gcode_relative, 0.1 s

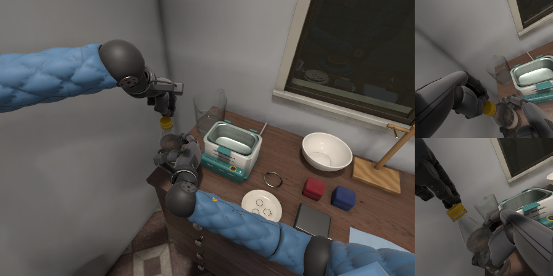R 566 -34 895, 81 44 -40, 48 -88 0, 55, tips 16 9 124, 27 80 125, 6 83 124, -15 79 121. L 571 -32 1007, 1 -1 -100, -92 39 -1, 0, tips 17 -55 114, 25 -60 122, 6 -59 121, -14 -43 57. Camera 134 -22 1360, 67 -18 -72, -26 -96 0

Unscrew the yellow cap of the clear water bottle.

T1 G91 G1 X-0.6 Y1.9 Z6.8 A-0.1 B-0.8 C0.3 S40.8
T2 G91 G1 X1.3 Y-0.7 Z1.9 A-0.2 B-0.3 C-0.1 S0.0
T2 M100 (thumb) -0.5 2.6 1.6
T2 M100 (index) 0.5 -1.6 0.6
T2 M100 (middle) 0.0 -1.6 0.6
